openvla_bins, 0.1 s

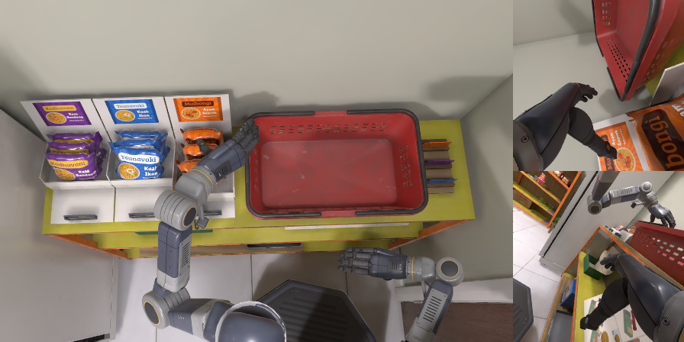R 285 273 1309, -50 16 85, -86 -24 -45, 96, tips 15 -18 120, 21 112 121, 4 112 122, -13 112 119, -28 110 98. L -67 -81 1090, -10 -71 70, -98 19 6, 96, tips 15 19 119, 21 -108 123, 4 -108 124, -13 -107 121, -28 -105 101. Base. Camera 2061, 0 -26 -96

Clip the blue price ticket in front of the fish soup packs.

128 128 128 128 128 128 255 128 128 128 128 128 128 128 128 128 128 128 128 128 128 128 143 128 128 115 132 121 255 128 125 130 128 130 128 128 130 128 128 131 128 128 129 128 128 128 128
